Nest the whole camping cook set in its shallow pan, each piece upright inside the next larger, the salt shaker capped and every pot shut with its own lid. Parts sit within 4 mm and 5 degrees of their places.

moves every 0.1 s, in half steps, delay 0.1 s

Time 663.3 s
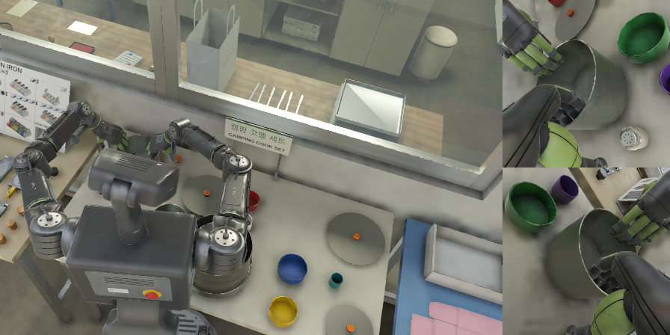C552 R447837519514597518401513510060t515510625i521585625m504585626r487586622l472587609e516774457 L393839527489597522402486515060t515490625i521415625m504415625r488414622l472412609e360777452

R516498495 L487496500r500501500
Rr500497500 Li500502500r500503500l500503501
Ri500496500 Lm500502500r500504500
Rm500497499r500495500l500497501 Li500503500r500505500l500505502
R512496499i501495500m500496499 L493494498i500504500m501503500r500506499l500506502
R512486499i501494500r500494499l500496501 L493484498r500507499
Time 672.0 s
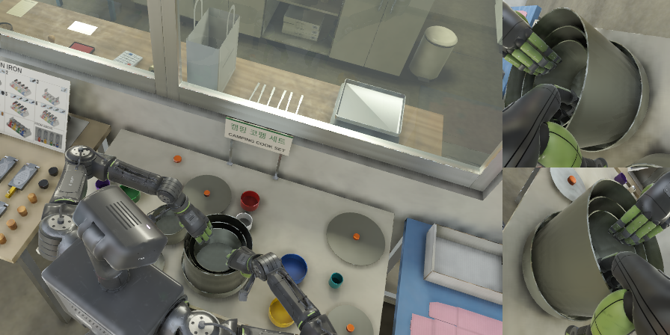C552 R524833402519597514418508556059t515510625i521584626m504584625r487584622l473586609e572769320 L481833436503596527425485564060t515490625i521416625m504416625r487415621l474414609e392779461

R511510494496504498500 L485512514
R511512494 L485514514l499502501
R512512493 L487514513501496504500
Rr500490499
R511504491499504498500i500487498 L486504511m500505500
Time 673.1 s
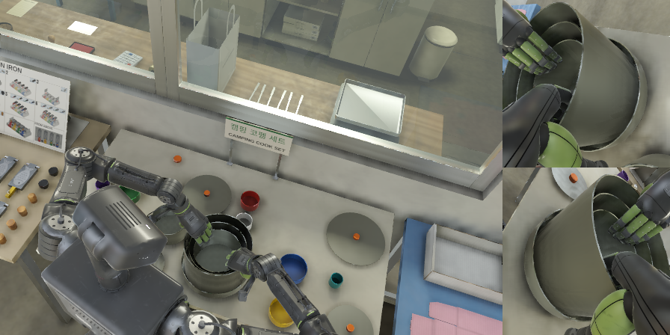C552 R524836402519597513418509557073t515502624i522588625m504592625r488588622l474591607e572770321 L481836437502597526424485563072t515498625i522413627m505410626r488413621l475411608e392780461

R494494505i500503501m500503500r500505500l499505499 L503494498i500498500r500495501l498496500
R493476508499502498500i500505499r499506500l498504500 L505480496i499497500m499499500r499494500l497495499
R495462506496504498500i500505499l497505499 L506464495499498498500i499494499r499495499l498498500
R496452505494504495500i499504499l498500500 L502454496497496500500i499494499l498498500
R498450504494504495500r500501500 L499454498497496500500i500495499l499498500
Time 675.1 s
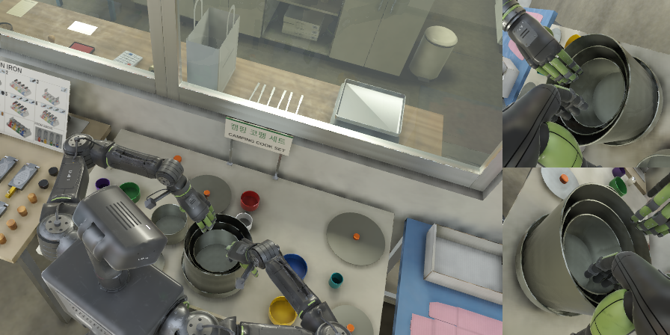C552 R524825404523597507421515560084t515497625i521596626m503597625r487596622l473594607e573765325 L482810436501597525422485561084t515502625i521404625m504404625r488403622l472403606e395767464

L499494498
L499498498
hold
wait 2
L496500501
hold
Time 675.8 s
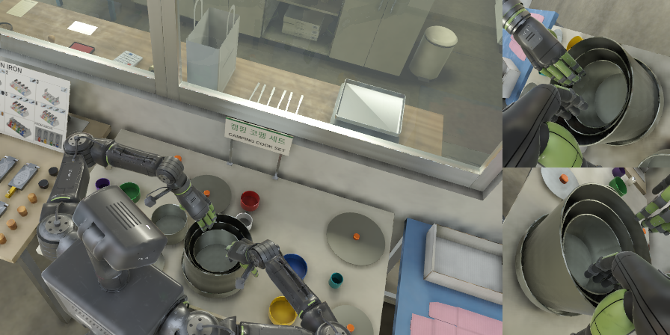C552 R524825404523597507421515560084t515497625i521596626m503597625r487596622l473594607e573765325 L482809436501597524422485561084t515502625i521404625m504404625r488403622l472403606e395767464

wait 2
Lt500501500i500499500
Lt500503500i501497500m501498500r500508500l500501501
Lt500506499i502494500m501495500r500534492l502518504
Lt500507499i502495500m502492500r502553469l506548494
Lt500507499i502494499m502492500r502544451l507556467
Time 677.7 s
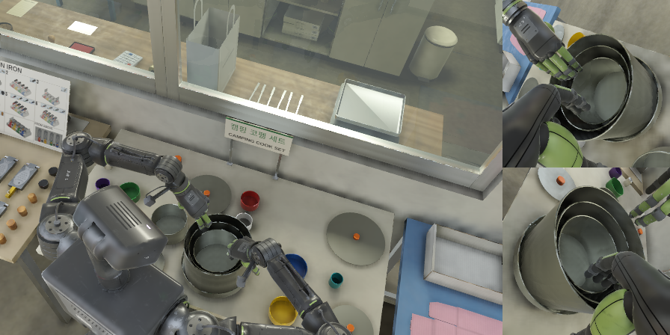C552 R526820404522597507423513562084t515497625i521596626m503597625r487596622l473594607e573763323 L480808438496597524418483554074t515496625i524409625m506406626r490460566l479461560e393766463

R550432502497524512500 L463490518499466511500t500489500i500512500m500512500
R561438503498526514500 L463492521499464511500t500486500i500512500m500512500
R567444501498528514500 L463496521496464511500t500488500i500512500m500512500
R567452501499530516500 L463498521496464511500t500490500i500512500m500512500
R562458502499528516500 L463502521496464511500t500493500i500505500m500511500
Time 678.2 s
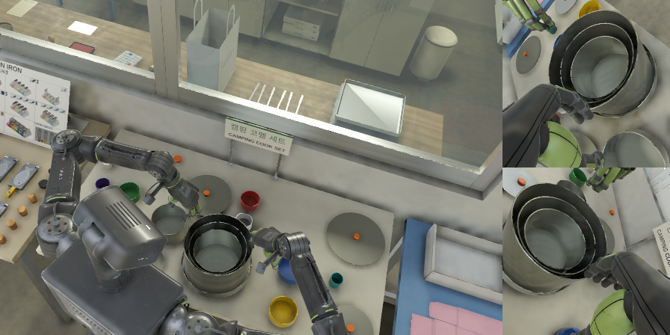C552 R542804405509600501439505579084t515497625i521596626m503597625r487596622l473594607e572759314 L469807444479596516406475525038t515479625i524428625m506425625r490460566l479461560e386763463

R560464502500526513500 L463506521496464511500t500498500i500504500m500505500
R551470501500522510500 L462514522493464511500t500501500i500501500m500501500
R536480500502516509500 L462522522493462511500t500491498i499507499m500504499r500499499l500500499
R517488499501510504500 L462536522493462508500t500499500i500501500m500501500r500499500l501500500
R506494498 L462556522493464508500t501490498i500505499m500505499r500500499l500500499
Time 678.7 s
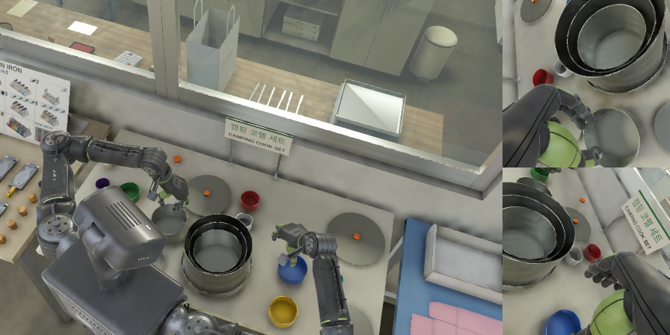C552 R554797405500600501454499589084t515497625i521596626m503597625r487596622l473594607e571758310 L459812449467594500406467493024t515472624i523434625m506432625r490459565l479461559e378764461

L469574519495472506500t500502500i500498500m500499500r500500501l500500501e477522490
L480588510495482504500i500498500e488528491
R497500500 L491580505498490501500t499505501r500500501e495530494
L496562501e499526496
L499534498l500500499e502514499
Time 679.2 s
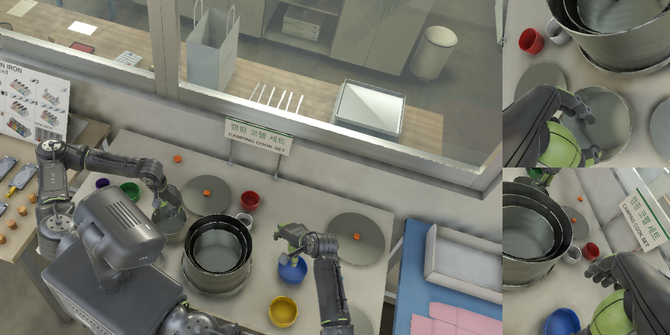C552 R554797405500600501454499589084t515497625i521596626m503597625r487596622l473594607e571758310 L454833452464593492409463480028t515475624i523432625m506431625r490460566l479461560e374771458

L498512497
L499500498
hold
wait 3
R496498501
hold
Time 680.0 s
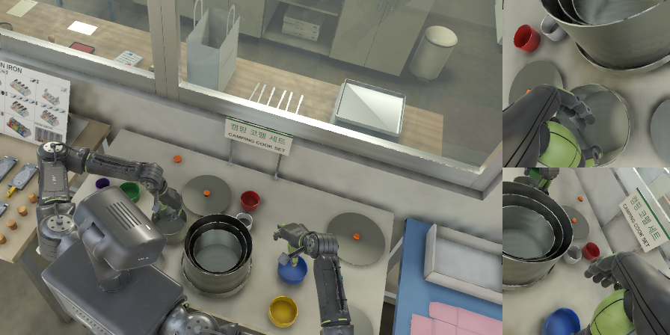C552 R554797405500600501454499589084t515497625i521596626m503597625r487596622l473594607e572758311 L454835452464593492409463480029t515475624i523432625m506431625r490460566l478461559e374772458

hold
L497500500t500501500i500498500m500499500
L496516498t500507500i500493500m500493500
L496536498
L498554497t500505500
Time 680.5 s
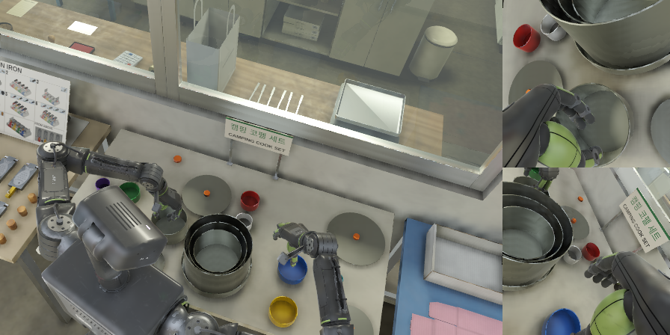C552 R554797406500600501454499589084t515497625i521596626m503597625r487596622l473594607e572758311 L454837452464593492409463480036t515479624i524428625m506427625r490460566l478461559e374774458

L499562498
L497554500
L499538498
R499498498 L499520498
hold
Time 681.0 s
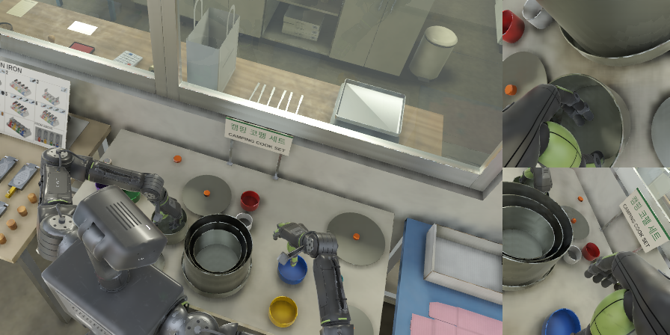C552 R554797406500600501454499589084t515497625i521596626m503597625r487596622l473594607e572758311 L454851452464593492409463480042t515482624i524425625m506424625r490460566l478461559e376779457

hold
hold
Lt498514500i497484500m498485500
R497498500 Li497483500m498484501
Li498486500m498484500
Lt499507500i500492500m499491500
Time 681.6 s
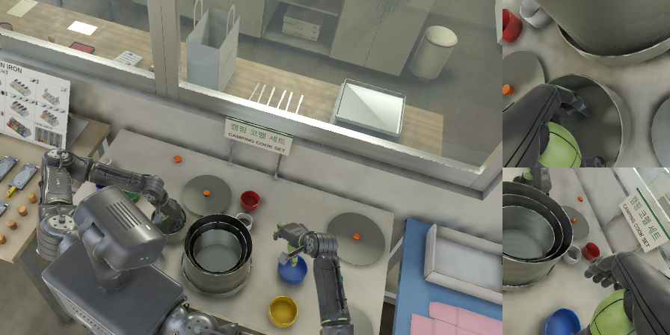C552 R554797406500600501454499589084t515497625i521596626m503597625r487596622l473594607e572758311 L454851452464593492409463480065t513491625i521410625m505412626r490460566l478461559e376779457

Lt499511499i500495500m499486498
Lt500515499m499485498
Lt500516498m499486497
Lt501519498m499487497
Lt502520498m499489496
Lt503521498m499490496
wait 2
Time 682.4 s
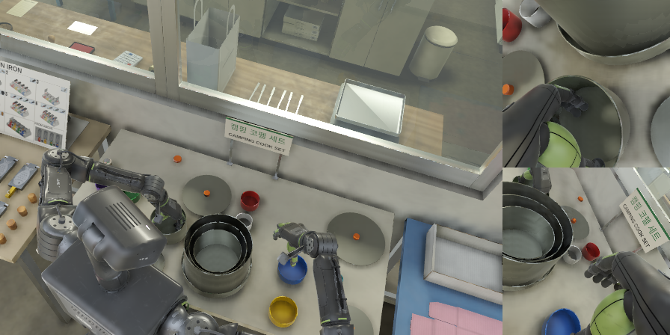C552 R554797406500600501454499589084t515497625i521596626m503597625r487596622l473594607e572758311 L454851452463593492409463480068t512489625i521404625m504408625r490460566l478461559e376779457

L499482498
L499460498
L497432500
L497412500
L499398498e496452508
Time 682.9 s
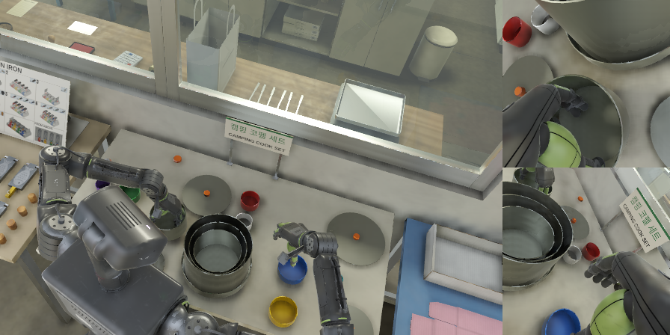C552 R554798406500600501454499589084t515497625i521596626m503597625r487596622l473594607e572758311 L454838452464593492409463480068t512488625i521404625m504407625r490460566l478461559e374774458

L500394497
L507392492
L516396485
L532404473498496501500
L548414460501494502500
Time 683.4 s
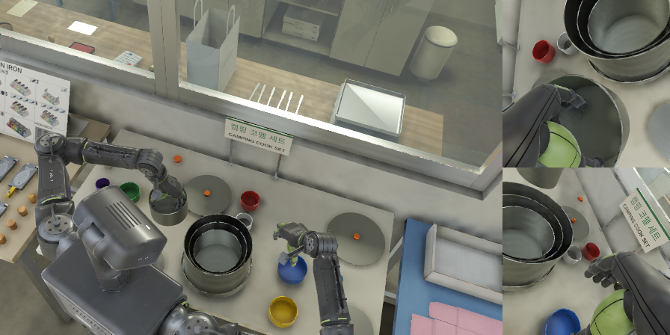C552 R554797406500600501454499589084t515497625i521596626m503597625r487596622l473594607e572758311 L458811449465593491409464479068t512488625i521404625m504407625r490460566l478461559e379763461

L563430451501494502500
L571448445500492500500e596468516
L577468440500490500500e603472509
L581484437500490500500
L581502435500492500500
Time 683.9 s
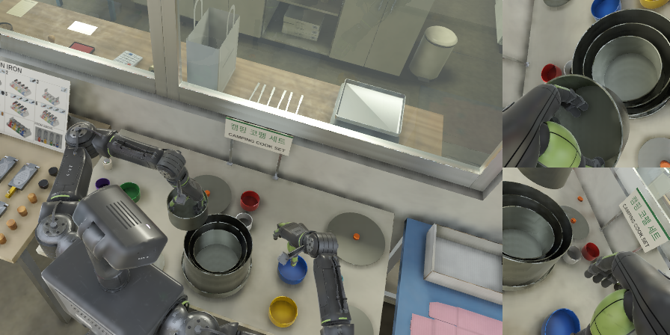C552 R554798406500600500454500589084t515497625i521596626m503597625r487596622l473594607e572758311 L478799433465593488412463472068t512488625i521404625m504407625r490460566l478461559e405756464

L578514437502492499500
L573536441500492497500
L564554448500492497500
L545566463
L527570476499496498500
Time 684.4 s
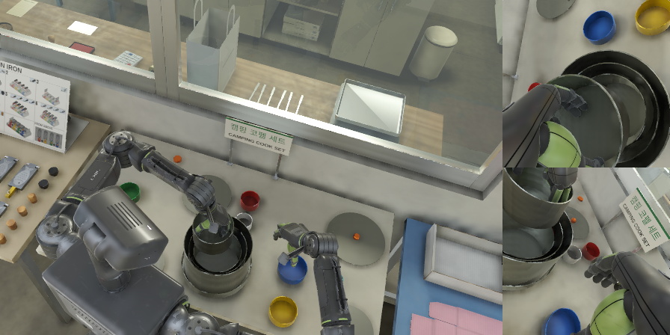C552 R554798406500600501454499589084t515497625i521596626m503597625r487596622l473594607e572758311 L497810419465593486414463466068t512488625i521404625m504407625r490460566l478461559e429761460

L510558490
L500540497e505516496
L497520500502500499500e502504499
hold
hold
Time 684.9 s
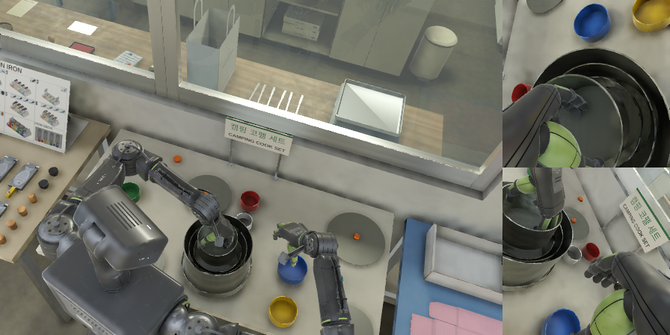C552 R554797406500600501454499589084t515497625i521596626m503597625r487596622l473594607e572758311 L499820417466593486414463465068t512488625i521404625m504407625r490460566l478461559e431765458

hold
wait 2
L496496501
hold
hold
L497496500
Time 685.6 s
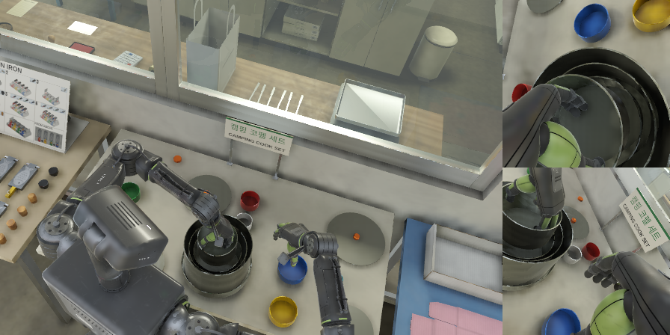C552 R554798406500600501454499589084t515497625i521596626m503597625r487596622l473594607e572758311 L499820418466593486414463465068t512488625i521404625m504407625r490460566l478461559e430765459

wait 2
L501500502498500501500
L506506501496500501500
L504520499496500501500
L500536500
L497556500
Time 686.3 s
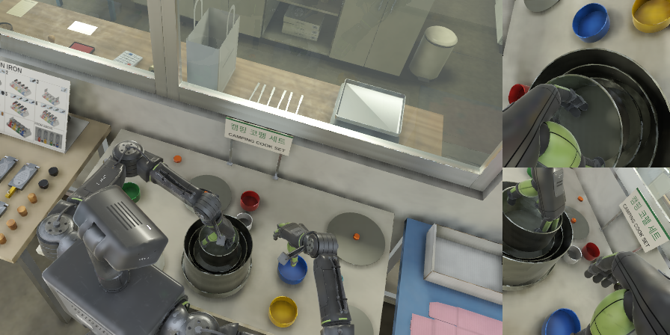C552 R554798406500600501454499589084t515497625i521596626m503597625r487596622l473594607e572758311 L500823418465592484414461466068t512488625i521404625m504407625r490460566l478461559e431768458

L497568500
L497572500
L497568500
L499556498
L499538498
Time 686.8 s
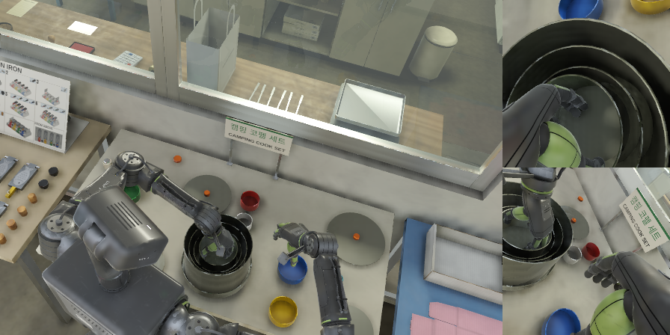C552 R554798406500600501454499589084t515497625i521596626m503597625r487596622l473594607e572758311 L500842418465592483414461466068t512488625i521404625m504407625r490460566l478461559e430779456

L497518500
hold
hold
L497504500e503496500
L496512501
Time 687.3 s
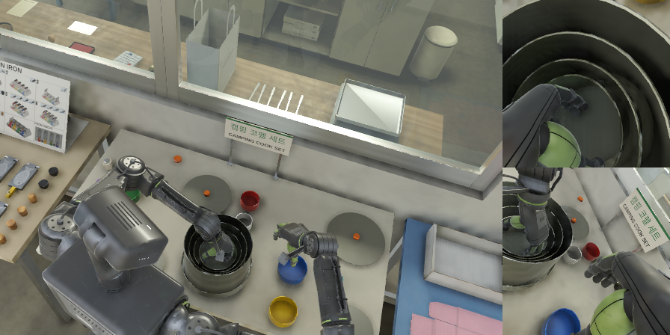C552 R554798406500600501454499589084t515497625i521596626m503597625r487596622l473594607e572758311 L500846418465592484414461466068t512488625i521404625m504407625r490460566l478461559e430780456

L496510501
hold
hold
Lt503505500i500508500m500508500
Lt505496500i500518501m500515500
Li500518500m500513500
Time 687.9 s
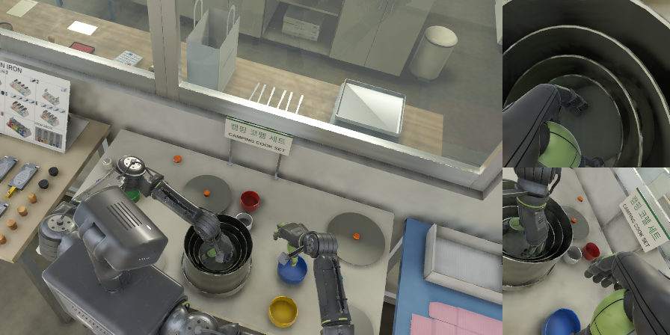C552 R554798406500600501454499589084t515497625i521596626m503597625r487596622l473594607e572758311 L500848418465592484414461466065t514489625i521409626m504411625r490460566l478461559e430781455

Lt502495499i500512499m500508500
Li500505499
hold
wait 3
L497494500t498490500i503503500m502510500
L497486500
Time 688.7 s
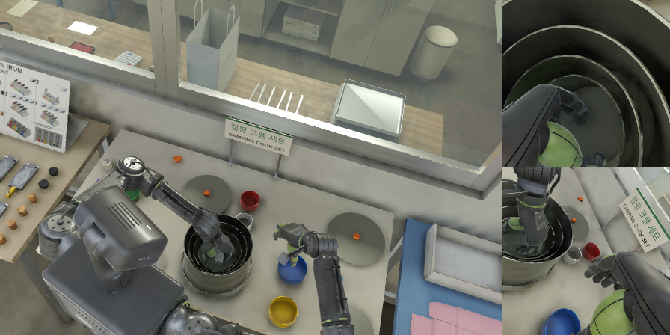C552 R554798406500600501454499589084t515497625i521596626m503597625r487596622l473594607e572758311 L500848418465592484414461466046t517484624i521425625m504422625r490460566l478461559e430781456

L497468500t498497500i502503500m502505500
L497452500t499497500i500504500m501502500
L496444498501500502500i500504500m500501500
L499442498t500496499i500501500m500503499
L498452497t502483496i499507498m499509497r500500498l501500498
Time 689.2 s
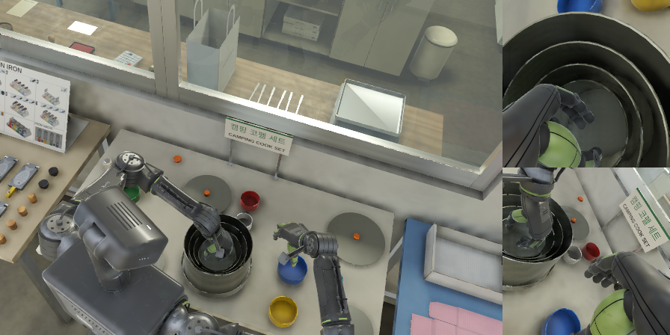C552 R554798406500600501454499589084t515497625i521596626m503597625r487596622l473594607e572758311 L500838418465592484414461466030t515475624i524431625m506431625r490460566l478461559e430775457

L497466500t501494499i500502500m500503499r500500499l501500500
L497482500t501487497i499507499m500506499r500500498l500500498
Lt499509502i501497501m500495502r500500501l500500501
Lm500495502
hold
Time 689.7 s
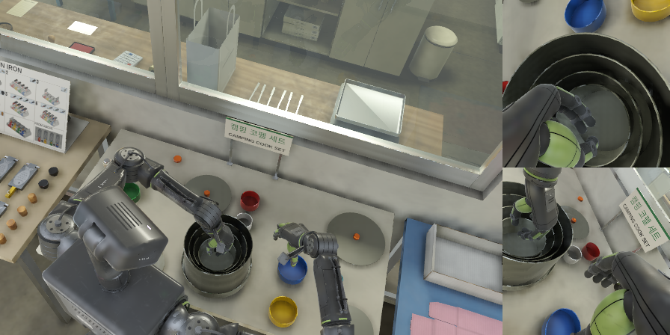C552 R554798406500600501454499589084t515497625i521596626m503597625r487596622l473594607e572758311 L500831418464592484415461466018t516467623i523434625m506435624r490460565l479461558e431773457

hold
hold
L497500500
hold
hold
hold
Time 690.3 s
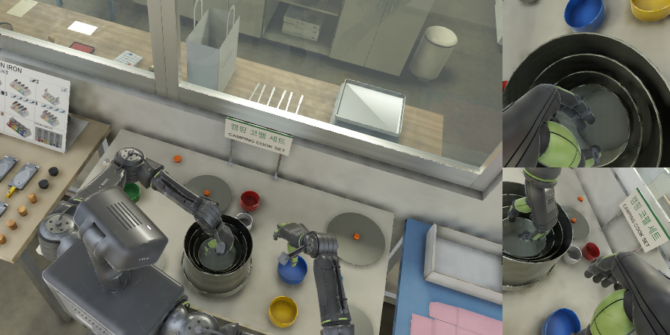C552 R554798406500600501454499589084t515497625i521596626m503597625r487596622l473594607e572758311 L500832418464592484415461466027t515474624i524432625m506432625r490460566l479461559e431773457

Rt519513499i500490501m501514499r500486500l499508496
Rt521528499i500489501m501519497r500485500
Rt518535498i500490500m501519496r500488500
Rt512540490i500494499m500518493
Rt507541482i500495499m500518492
Rt502538477m500514494r500499500
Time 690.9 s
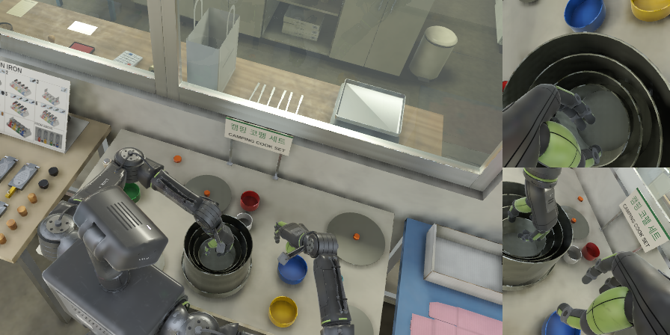C552 R554798406500600501454499589047t540541620i521582626m504623620r488582622l472599605e572758311 L500832418464592484415461466027t515474624i524432625m506432625r490460566l479461559e431773457

Rt497533473m500509496
Rt496523478m500506498
Rm500506498l500502499
Rt501505493m500506498
Rt509503492m500506497
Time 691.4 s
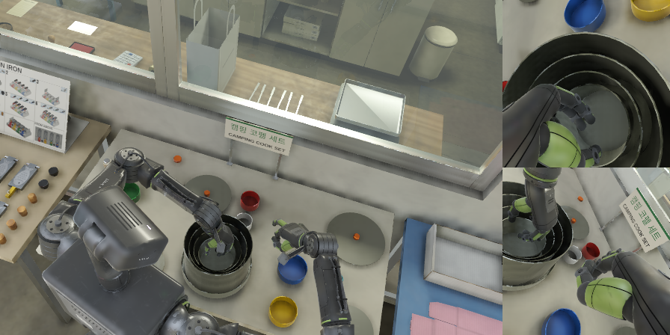C552 R554798406500600501454499589012t539583587i521580626m504639613r488581622l472601604e572758311 L500832418464592484415461466027t515474624i524432625m506432625r490460566l479461559e431773457

Rt511503491m500506496l500501500
Rt510504491m500505497
Rt506503493m500503498
Rm500501499
Rt501501497
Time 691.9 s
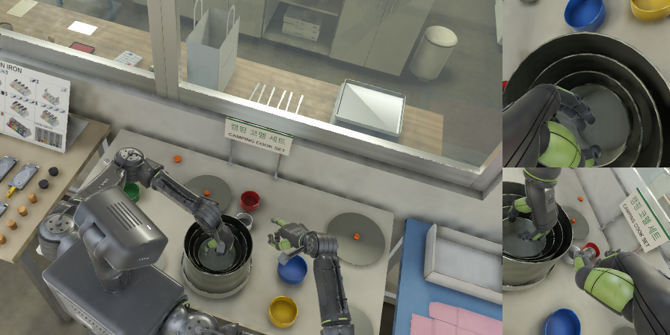C552 R554798406500600501454499589011t552588575i521580626m504647609r488581622l472602603e572758311 L500832418464592484415461466027t515474624i524432625m506432625r490460566l479461559e431773457

hold
hold
R504512499497500500500 L489480506500502497500
R516532498492502499500 L479460516501502494500
R527552499487504500500 L465444530503504490500e452462522
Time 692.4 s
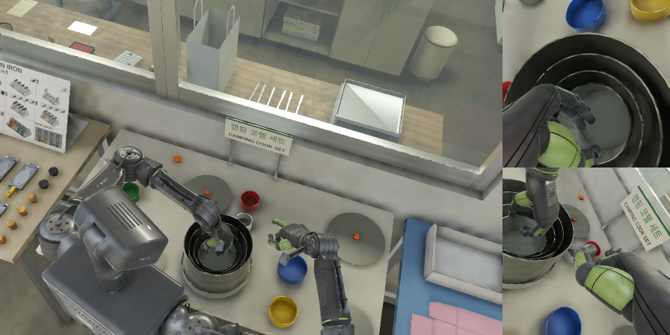C552 R556801405500600498455502589010t553588573i521580626m504647608r488581622l471602603e572759312 L498828419466593485414463466028t515474624i524432625m506432625r490460566l479461559e428771459

R534566499484506499500e504508522 L452434542505506486500e427458526
R539578498482506499500e504510528 L442428550505508484500
R542582498482506499500 L439428552507508482500
R540586497482506499500l501500500 L438430553507508482500
R538584496484506499500 L439430555505508484500
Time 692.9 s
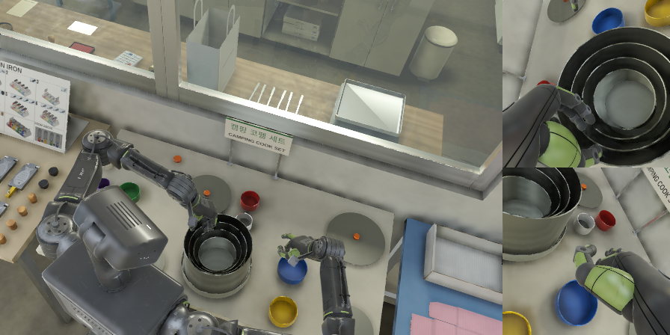C552 R567823405499598481460517590010t553588573i521580626m504647608r488581622l471601604e572763319 L484809433480598492407479471028t515474624i524432625m506432625r490460566l479461559e402761464

R530582497486506498500 L439432555504508482500
R520576497489504499500 L439434555505508481500
R510558497494502499500 L439436552504508482500
R502540499e499510511 L444440549502508483500
R499520498 L455454537503506488500
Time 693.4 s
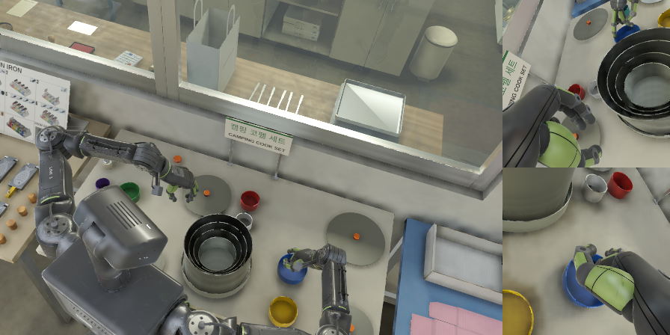C552 R572840404498596473463525590010t553588573i521580626m504647608r488581622l471602604e572769325 L470794447495600497403495476028t515474624i524432625m506432625r490460566l479461559e378758461

L468468527503504490500
L485482514
L495494504
hold
hold
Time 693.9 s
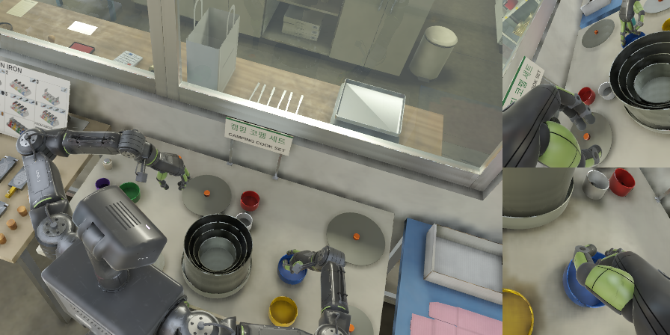C552 R572842404498596473463524590010t553588573i521580626m504647608r488581622l471602604e572769325 L465788452501600499402501479028t515474624i524432625m506432625r490460566l479461559e367757457

R501504494t500499499
R505510491t501499499
R504516492t500499499
R502516496t499500500
R499520498t499501500
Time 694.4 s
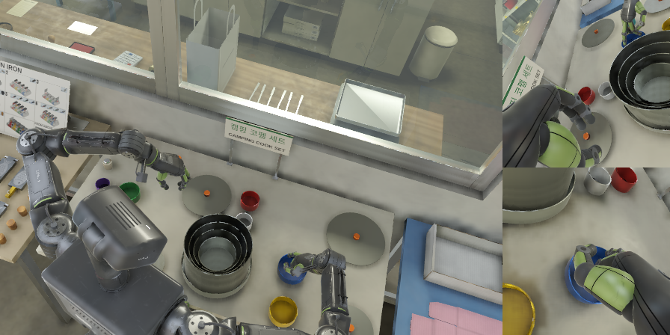C552 R573845403498596473463524590011t553587572i521580626m504647608r488581622l471602604e572770325 L465788452501600499402501479028t515474624i524432625m506432625r490460566l479461559e367757457

R499524498
R499522498
R497516500t501500501
R497508502
R496500505
